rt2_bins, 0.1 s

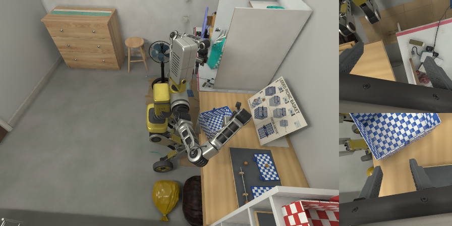R 309 -310 225, 2 40 -92, 100 -4 0, 50. L 248 262 192, -3 2 -100, 58 81 0, 110. Base. Camera -78 -862 1068, 5 62 -79, 100 -7 1

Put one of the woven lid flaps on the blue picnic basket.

0 135 108 126 132 126 94 139 128 128 128 128 128 128 0 128 128 128
